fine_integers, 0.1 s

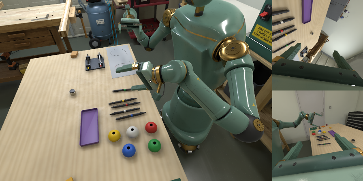R 418 -226 226, 36 93 -7, 93 -35 13, 110. L 581 151 214, 71 -60 -37, 42 -6 90, 110. Camera 722 622 635, -25 -66 -70, -92 39 -4
41765,-22635,22641,-14948,-11670,-15205,11000,58116,15150,21372,16866,10277,4210,11000

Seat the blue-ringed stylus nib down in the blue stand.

41732,-22640,22638,-14941,-11669,-15212,11000,56282,12172,18242,20192,8553,3953,11000
